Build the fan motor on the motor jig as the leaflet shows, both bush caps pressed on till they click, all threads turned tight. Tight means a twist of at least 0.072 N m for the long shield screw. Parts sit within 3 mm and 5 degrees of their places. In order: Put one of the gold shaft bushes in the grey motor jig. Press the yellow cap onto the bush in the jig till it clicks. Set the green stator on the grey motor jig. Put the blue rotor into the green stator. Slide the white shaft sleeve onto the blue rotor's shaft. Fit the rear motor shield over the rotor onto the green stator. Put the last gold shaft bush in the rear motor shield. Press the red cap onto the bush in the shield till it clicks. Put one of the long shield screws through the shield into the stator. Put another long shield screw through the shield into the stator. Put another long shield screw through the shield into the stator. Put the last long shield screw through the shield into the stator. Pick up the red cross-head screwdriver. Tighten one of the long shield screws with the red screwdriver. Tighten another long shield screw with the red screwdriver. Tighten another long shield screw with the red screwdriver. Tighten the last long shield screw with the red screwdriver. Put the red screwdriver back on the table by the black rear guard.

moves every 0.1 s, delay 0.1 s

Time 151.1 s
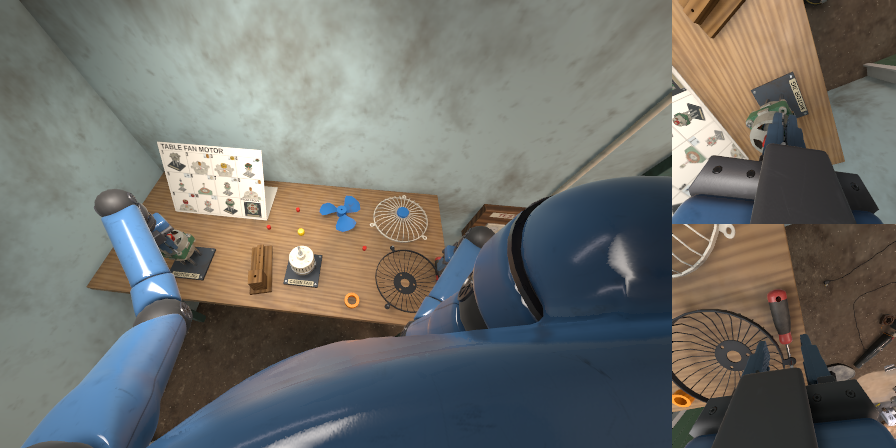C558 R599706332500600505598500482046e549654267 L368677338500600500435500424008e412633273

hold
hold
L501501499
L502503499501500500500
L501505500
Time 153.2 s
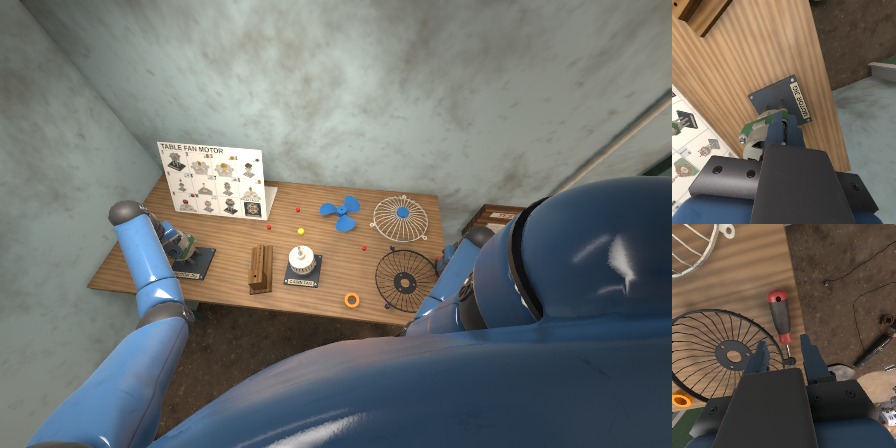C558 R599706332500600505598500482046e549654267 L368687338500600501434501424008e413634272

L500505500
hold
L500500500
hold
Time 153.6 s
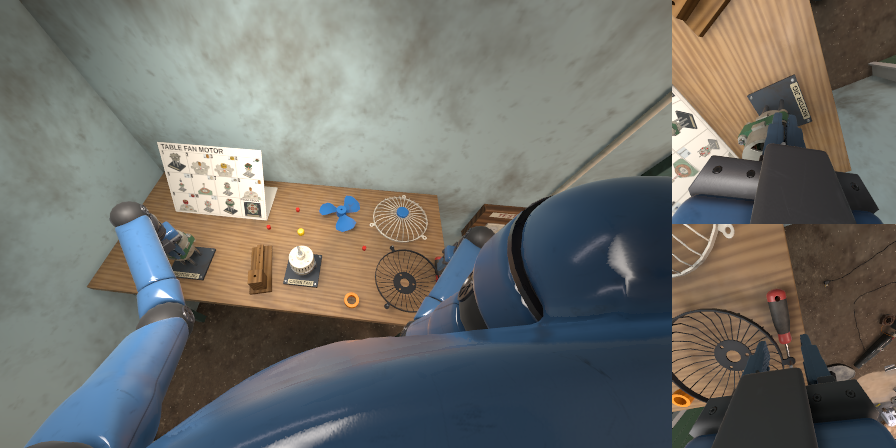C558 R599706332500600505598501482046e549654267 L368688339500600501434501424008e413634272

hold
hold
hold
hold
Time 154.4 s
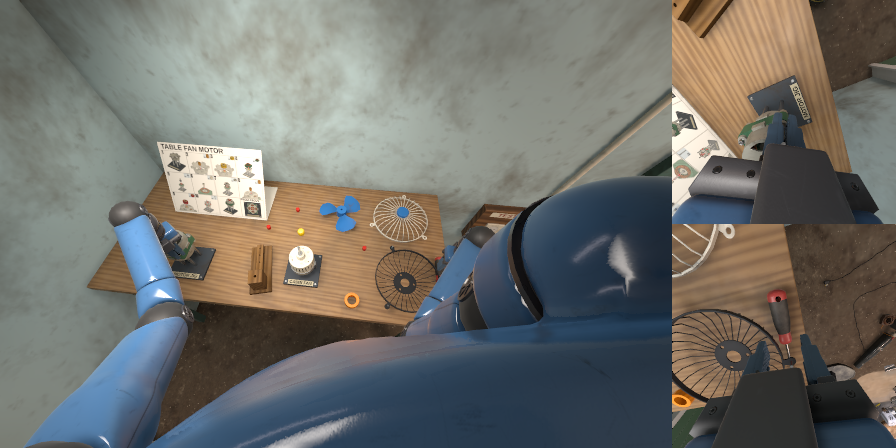C558 R599706332500600505598500482046e549654267 L368688338501600501434501425012e413634272

hold
hold
R501501503 L501495500
R502502508 L501489500
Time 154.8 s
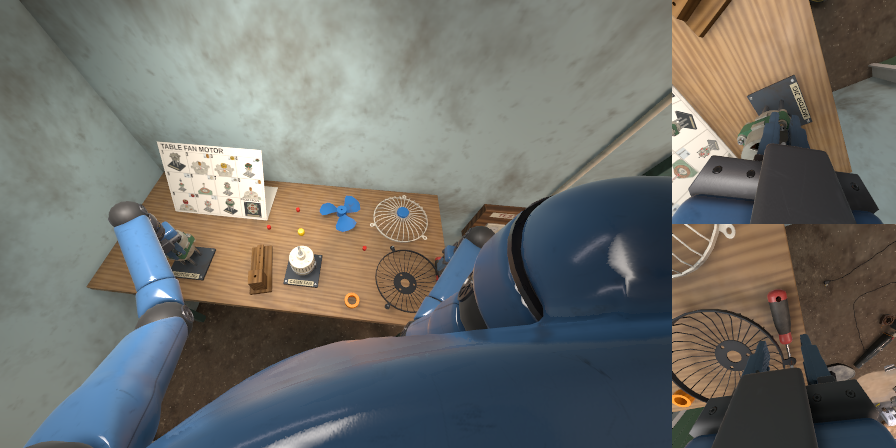C558 R599706332500600505598500482046e550654267 L368688338501600501434501424016e413634272

R503504516 L504482499501499500500
R505507525500501500500 L511474497502497498500
R505510527 L525473495503493494536
R504512523500501500500 L540477492505490490500
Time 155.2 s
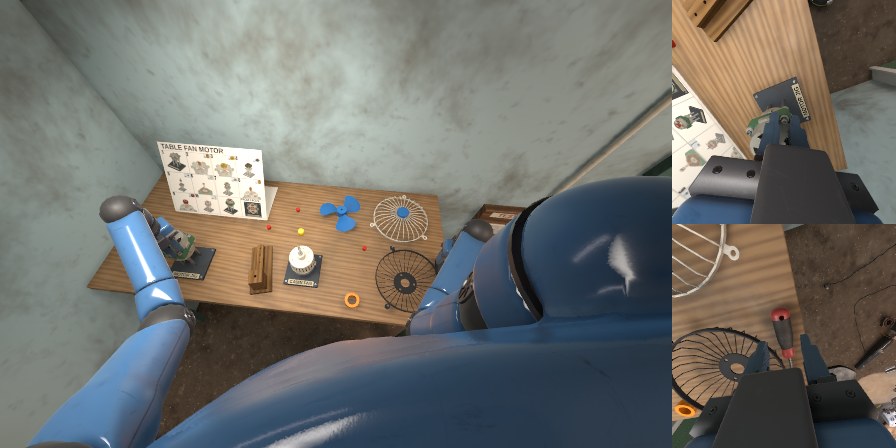C558 R601709341501600504598500481046e553653272 L372679337503600503437505422016e414635271

R503516515 L550482490509488489500
R502519506 L554484490514487489500
R500521500 L557484489514487487500
R500521499 L558484488511488484500
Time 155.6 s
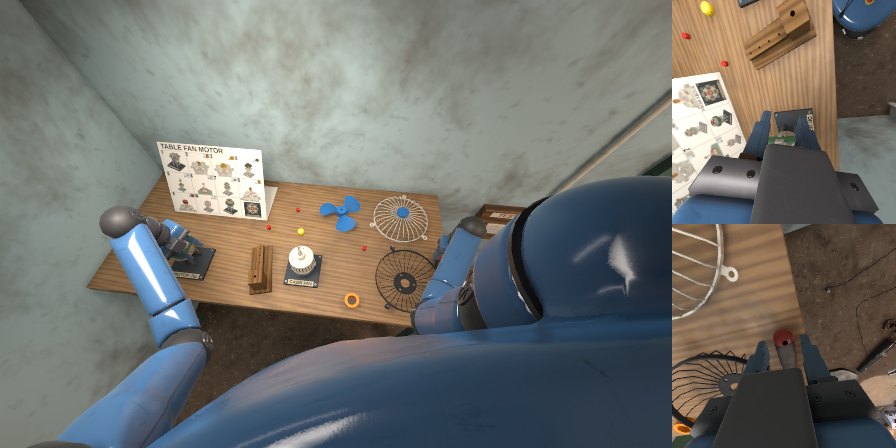C558 R601715346500600504598500480046e557652277 L391671334515597518452524415037e422644260

R500518500 L559484488507489481500
R500513501 L559484488503489479500
R500508501500500499460 L559484488499489478500
R500503500500500499460 L559484487496489477500
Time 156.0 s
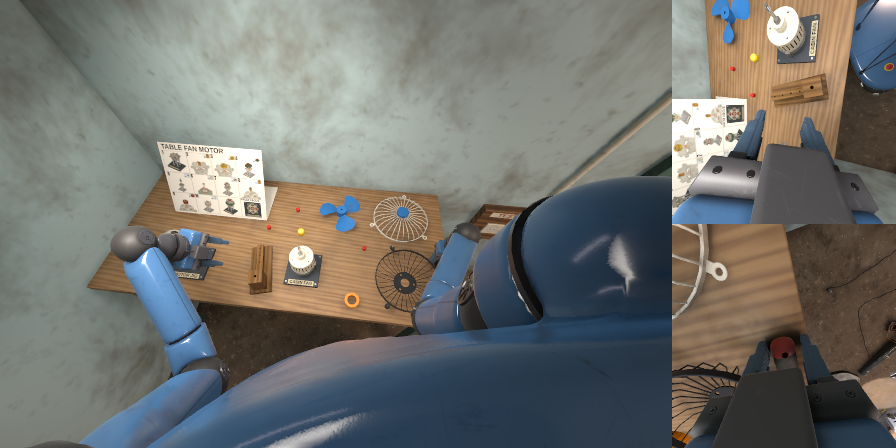C558 R601724346501600504598500480046e557652279 L419663328537586534481543412052e432650248

R500500499500500500460 L559483486494489478500
R500499499500500500461 L558483485493490479500
L556484486494490479500
L554484488496490480500
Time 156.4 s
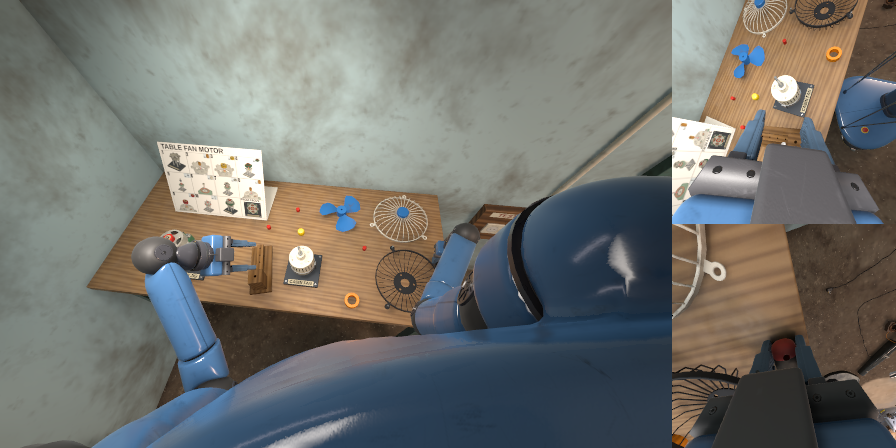C558 R601724346501600504598500480032e557652278 L445656321557574535509537408052e438653239

L545486490498492484500
L532490492499495488500
L518494496500498493500
L507497499500499497500
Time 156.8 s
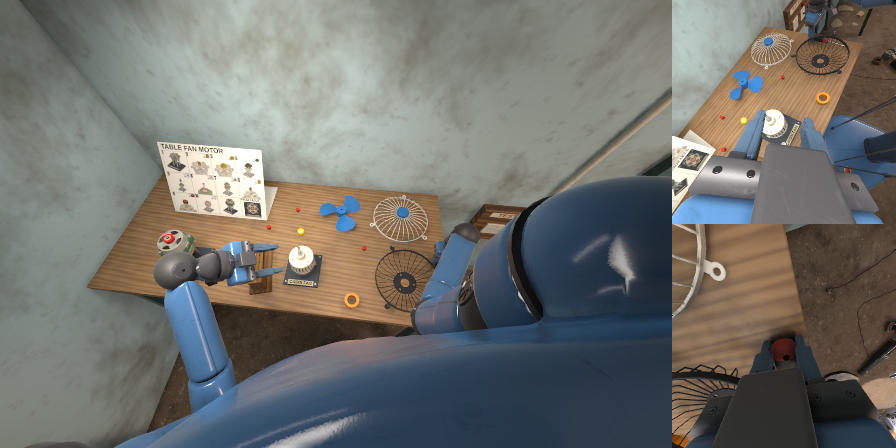C558 R601724346501600504598500480032e557652278 L462651317567562539525531408052e443654229

hold
hold
hold
hold
R501499505
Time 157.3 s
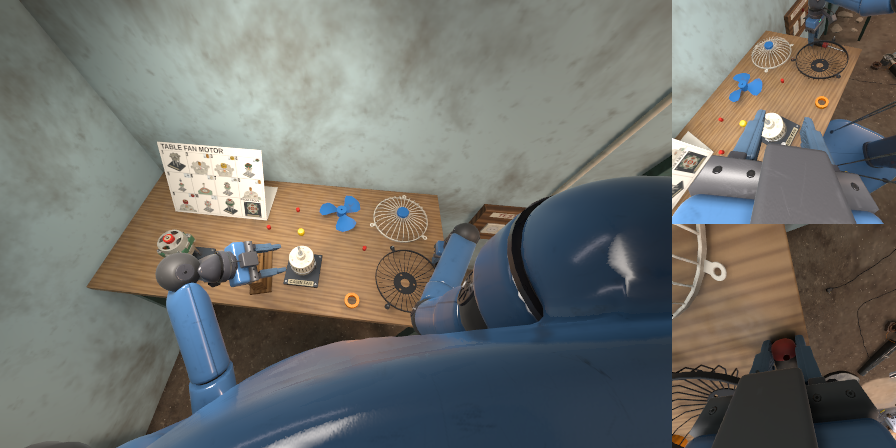C558 R601724346501600504598500480032e557652278 L463650317568561540526530408052e444654228

R503498511
R505498520500500501500
R506498528
R506499532
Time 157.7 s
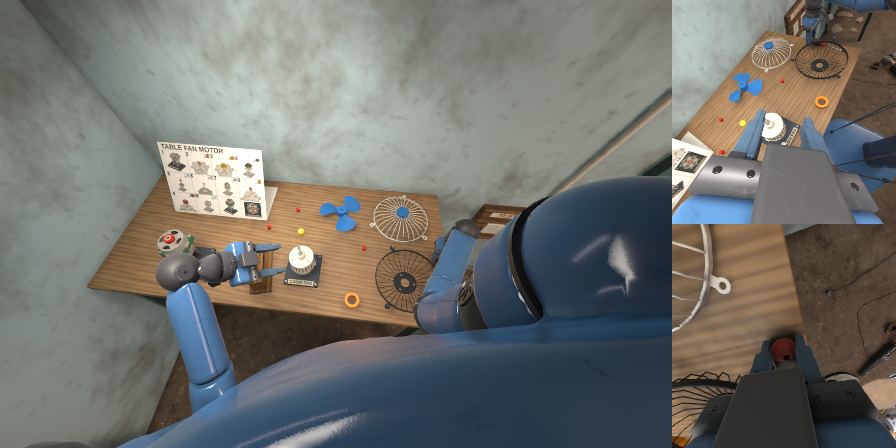C558 R602724350501600504598500480032e559651283 L463650317568561540526530408052e444654228

R507499533
R506499531
R505499527
R504500519
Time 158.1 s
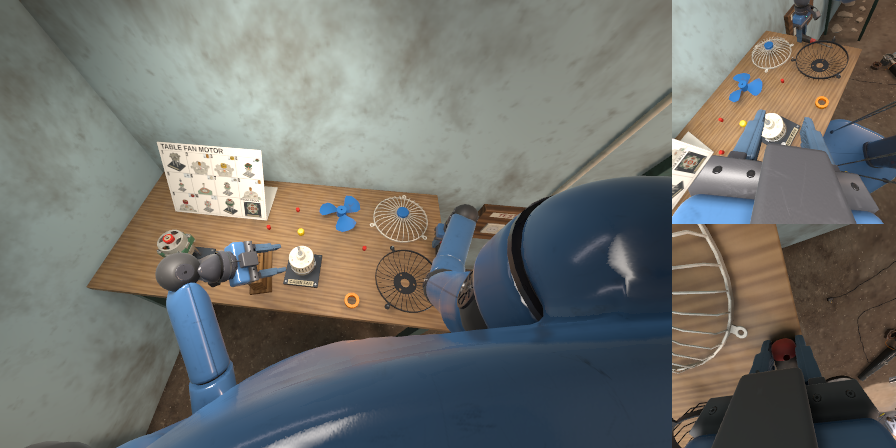C558 R605724364500600504598501480032e566645296 L463650317568561540526530408052e444654227

R502500511500500500512
R501500504
hold
R500499500
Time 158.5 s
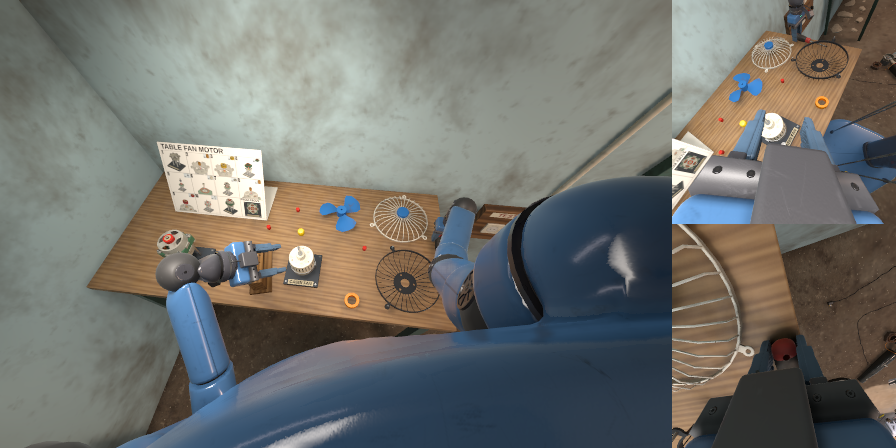C558 R607724371500600504598501480042e569641303 L463650317568561540526530408052e444654228

hold
hold
hold
R499500494
R497500487
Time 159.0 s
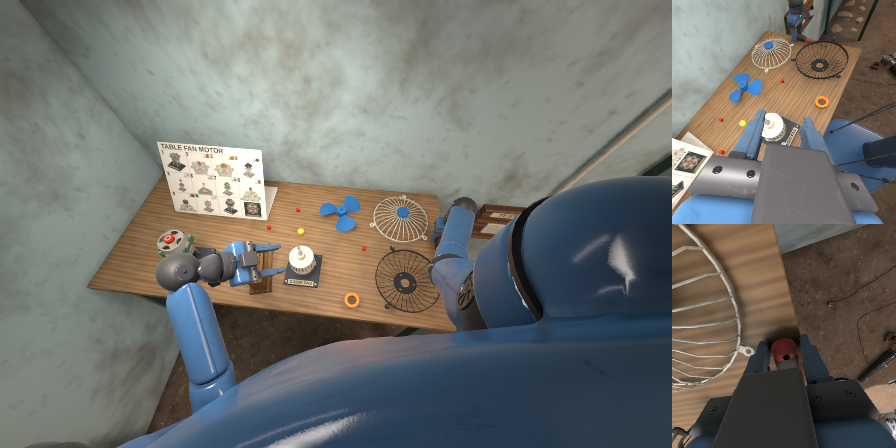C558 R607724372500600504598501480044e569641303 L463650317568561540526530408052e444654228

R496501480
R495501474
R494501471
R494501471500500499500
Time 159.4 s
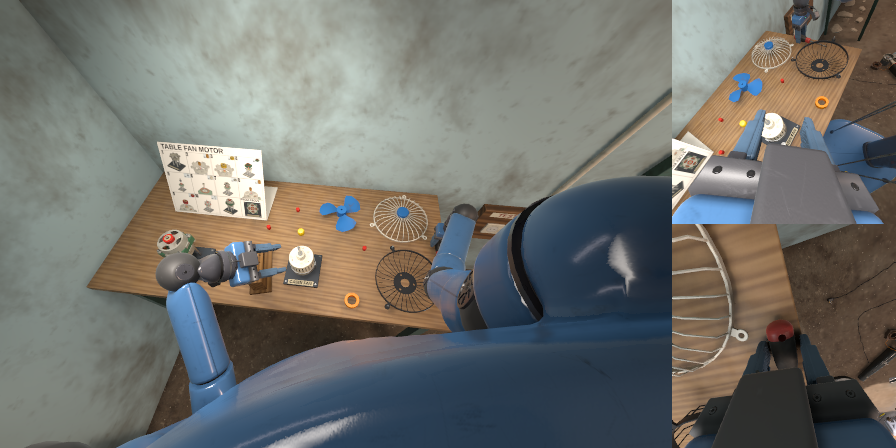C558 R605724363500600504598501480044e565646294 L463650317568561540526530408052e444654228

R495501478
R497501486
R499500493
hold
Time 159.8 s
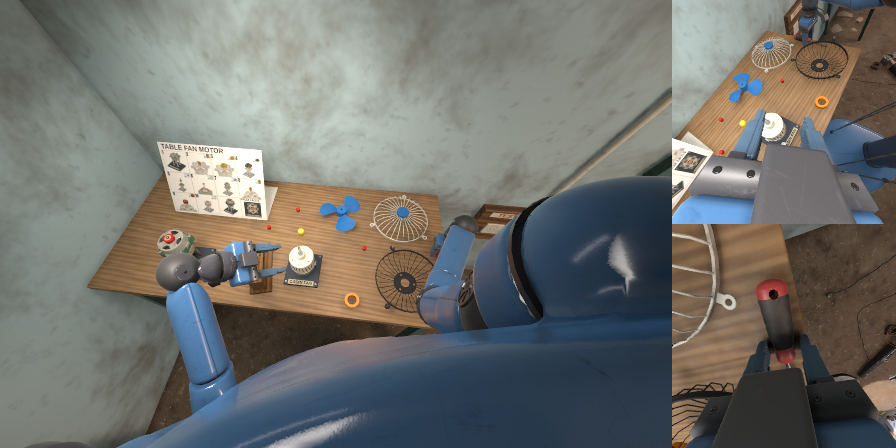C558 R603725354501600505598500480044e560650285 L463650317568561540526530408052e444654228

L500500500
R500500500500500500460
R500500500500500500460
R500500500500500500460
hold
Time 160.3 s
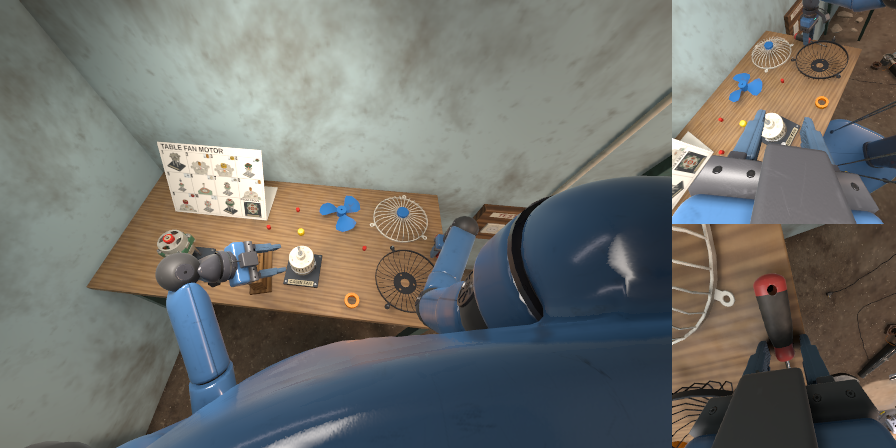C558 R603725353501600505598500480044e560650284 L463650317568561540526530408052e444654228

hold
R500500500500500500468
hold
hold
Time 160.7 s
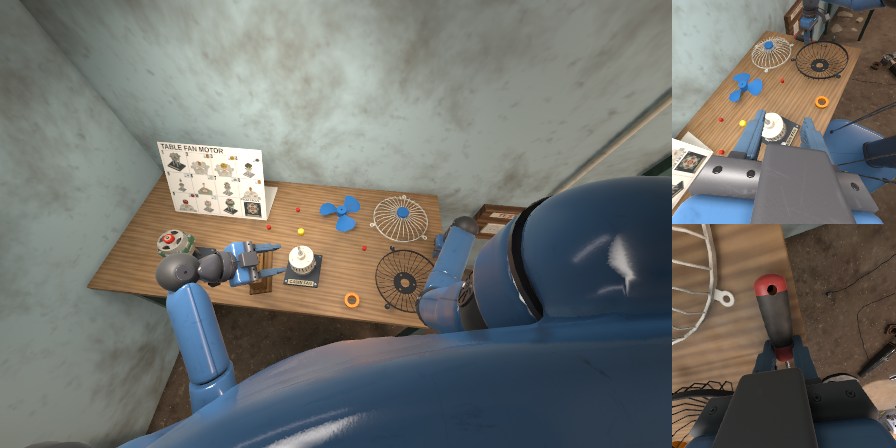C558 R603725353501600504598500480026e560650285 L463650317568561540526530408052e444654228

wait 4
R500493500
R500484500
R499472500
R497463500500499501500
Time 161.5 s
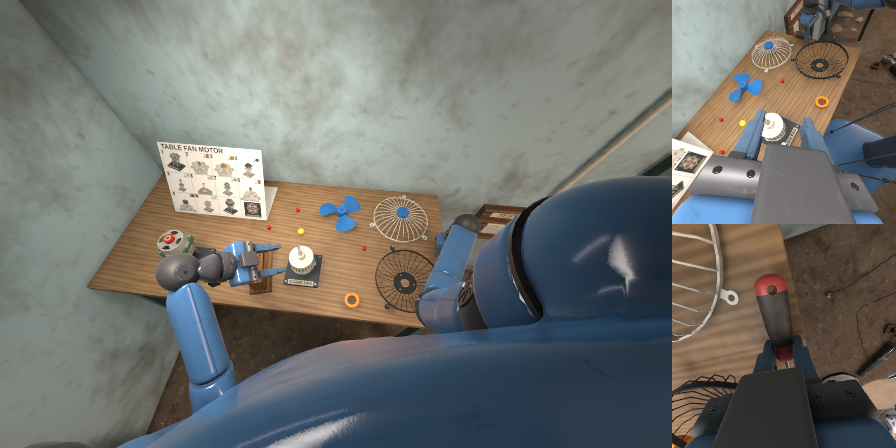C558 R603720353501600504598500480026e560650284 L463650317568561540526530408052e444654227

R488462501500494502500
R476467502500489504500
R461474504500482506500
R449480506501475507500
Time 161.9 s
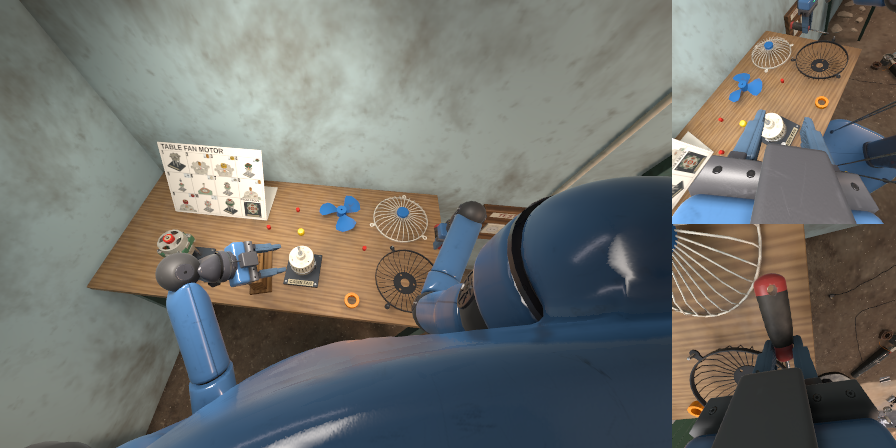C558 R595704354497600505600504492026e558651282 L463650317568561540526530408052e444654228

R443484506503472509500
R441484505504472510500
R440484502505471510500
R440484499506471509500
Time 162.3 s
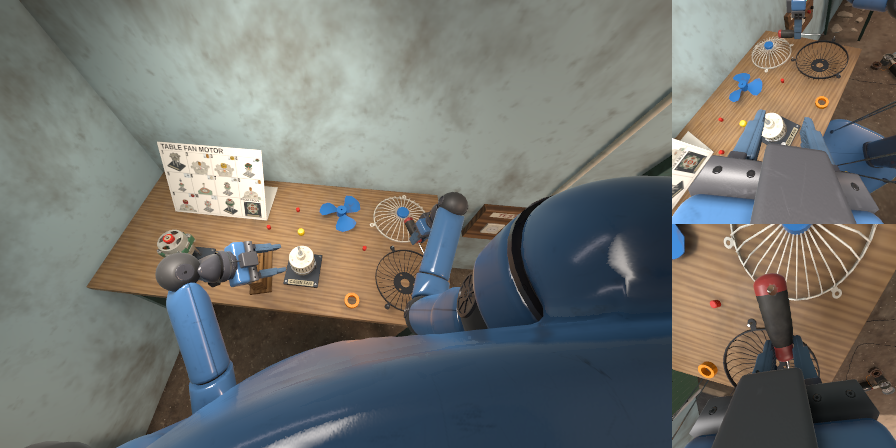C558 R573698356484599505595514529026e553652280 L463650317568561540526530408052e444654228

R440483497507471510500
R441483495509471510500
R441483492510472510500
R441483488511472510500
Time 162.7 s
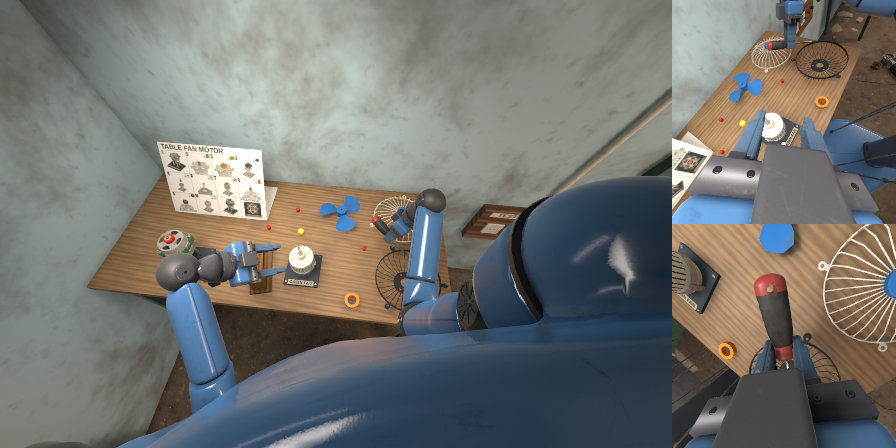C558 R547690355469595505570520568026e549653276 L463650317568561540526530408052e444654228

R442483485512472510500
R444483482513474510500
R444482479514474510500
R445482477515474510500
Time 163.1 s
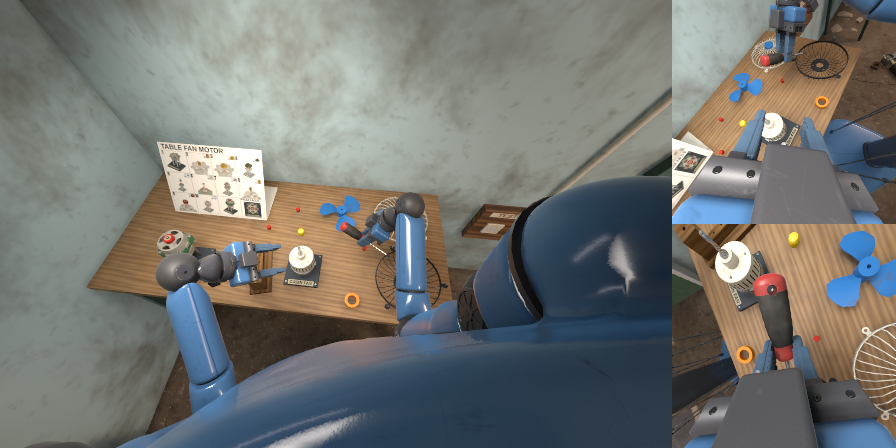C558 R519682347452588505529510595026e546654269 L463650317568561540526530408052e444654228

R446483475516475510500
R448483473516477510500
R450483473516479509500
R455485474516481509500
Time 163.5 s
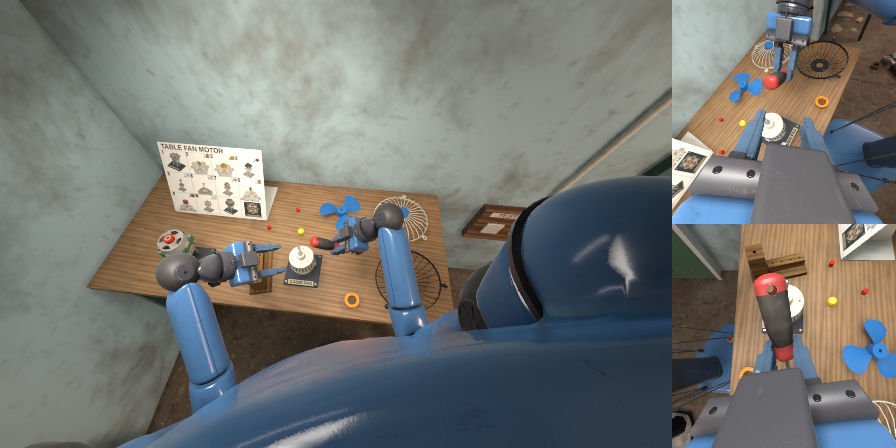C558 R495674336439579505492487599026e546654260 L463650317568561540526530408052e444654228

R466489480512485507500
R478492488508491505500
R489496495504496503500
hold
